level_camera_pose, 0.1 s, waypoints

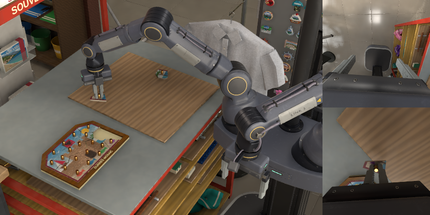R -267 1199 1550, 0 100 0, 93 0 36, 11. L 217 1045 935, 0 100 0, -78 0 62, 110. Base. Camera 1281, -1 63 77, 100 1 0
R433800638500600500593500536011 L554761484500600500422500562110 B500500500

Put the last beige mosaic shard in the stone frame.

R434800635500600500586500550000 B500500501
